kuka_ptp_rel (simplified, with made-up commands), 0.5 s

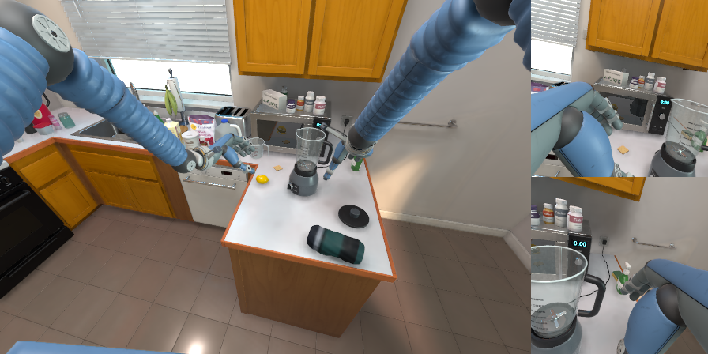R joints 126 -4 1 91 -121 -18 165, 880 -269 257, 28 17 -95, 77 -63 11, 154, tips 23 -21 195, 38 172 196, 7 173 199, -23 174 192. L joints 115 13 11 89 136 -40 -127, 879 122 267, 30 -69 -66, -95 -14 -28, 95, tips 27 -14 198, 37 -135 200, 7 -135 200, -22 -136 194. Torso joints 453. Camera 112 5 773, 78 5 -62, 6 -100 0

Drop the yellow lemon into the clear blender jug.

R: PTP_REL {A1 -5.62, A2 15.53, A3 7.62, A4 7.25, A5 -20.68, A6 -13.94, A7 5.90}
L: PTP_REL {A1 -9.17, A2 -14.06, A3 -6.86, A4 -17.50, A5 16.86, A6 10.14, A7 -7.11}
L: GRIP(95.3)
